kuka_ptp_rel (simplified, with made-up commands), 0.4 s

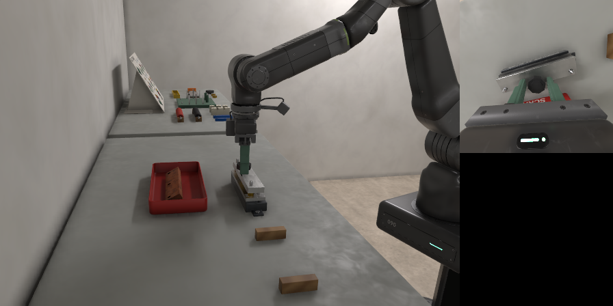R joints 17 38 75 0 67 13, 556 -218 81, 0 0 -100, 49 87 0, 43. Torso joints 346. Base. Camera 987 510 391, -45 -84 -31, -88 47 2

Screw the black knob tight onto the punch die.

PTP_REL {A1 -0.06, A2 -0.04, A3 0.10, A4 -0.08, A5 -0.14, A6 -45.08}
